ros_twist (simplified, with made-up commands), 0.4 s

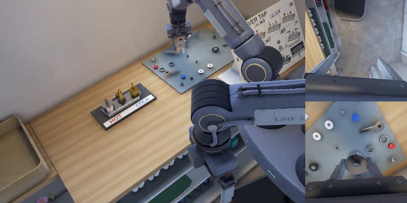R 154 -691 114, 0 -1 -100, 96 -30 0, 51. L 427 127 382, 0 0 -100, 0 100 0, 110. Base. Camera 591 428 974, -15 -69 -71, -93 35 -14

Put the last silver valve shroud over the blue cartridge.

right_twist: {linear: {x: 0.207, y: 0.082, z: 0.040}, angular: {x: 0.00, y: 0.00, z: 0.40}}
right_gripper: {position: 0.043}
left_twist: {linear: {x: 0.000, y: 0.000, z: 0.000}, angular: {x: 0.00, y: 0.00, z: 0.00}}
left_gripper: {position: 0.110}
cmd_vel: {linear: {x: 0.000, y: 0.000}, angular: {z: 0.000}}
